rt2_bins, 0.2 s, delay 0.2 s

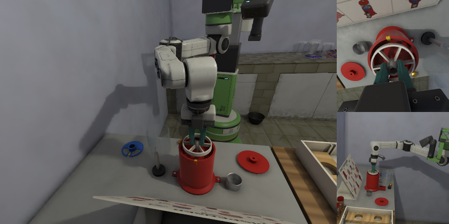R 933 102 196, 0 0 -100, 29 -96 0, 23. Base. Camera 1300 225 536, -73 -45 -51, -48 87 -7

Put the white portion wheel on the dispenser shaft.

0 128 128 124 128 128 128 255 128 128 128
